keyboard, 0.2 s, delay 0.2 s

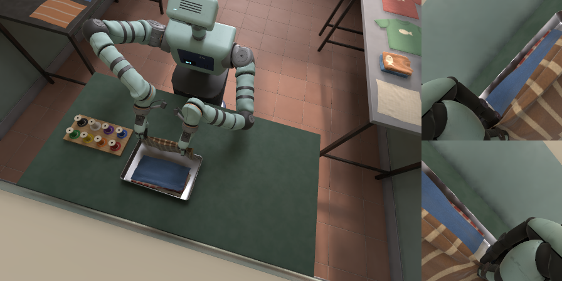R -221 809 390, 0 100 0, -29 0 -96, 0, tips 13 39 103, 17 49 104, 4 43 105. L -54 835 341, 0 100 0, 29 0 96, 1, tips 13 -32 104, 18 -43 106, 4 -48 102. Base. Camera 1754, 7 91 42, 100 -8 0

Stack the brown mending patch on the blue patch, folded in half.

R> a4 f12 s13 L> a4 f11 s15 x1
